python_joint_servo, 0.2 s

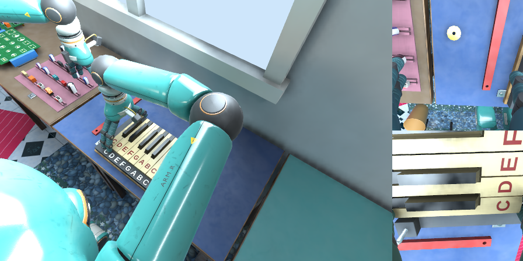R joints 126 24 -86 94 101 -80 -86, 398 108 43, -3 -1 -100, -100 -2 3, 126, tips 0 -83 140, 12 82 142, -12 82 142. L joints 101 91 -61 121 -77 92 -35, 434 287 116, 0 1 -100, 0 -100 -1, 126, tips 0 76 146, 12 -74 147, -12 -74 146. Torso joints 376. Base. Camera 188 -275 619, 50 29 -82, 59 -81 7
right.servo_j([2.205, 0.417, -1.502, 1.641, 1.754, -1.389, -1.496])
right.gripper.move(0.126)
right.move_thumb(0.000, -0.083, 0.140)
right.move_index(0.012, 0.082, 0.142)
right.move_middle(-0.012, 0.082, 0.142)
left.servo_j([1.771, 1.591, -1.072, 2.107, -1.346, 1.610, -0.606])
left.gripper.move(0.126)
left.move_thumb(0.000, 0.076, 0.146)
left.move_index(0.012, -0.074, 0.147)
left.move_middle(-0.012, -0.074, 0.146)
torso.move(0.376)
base.move(0.000, 0.000, 0.000)

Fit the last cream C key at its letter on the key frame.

right.servo_j([2.207, 0.418, -1.498, 1.639, 1.760, -1.393, -1.498])
right.move_thumb(0.000, -0.085, 0.139)
right.move_index(0.012, 0.084, 0.140)
right.move_middle(-0.012, 0.084, 0.141)
left.move_thumb(0.000, 0.076, 0.145)
left.move_middle(-0.012, -0.074, 0.147)
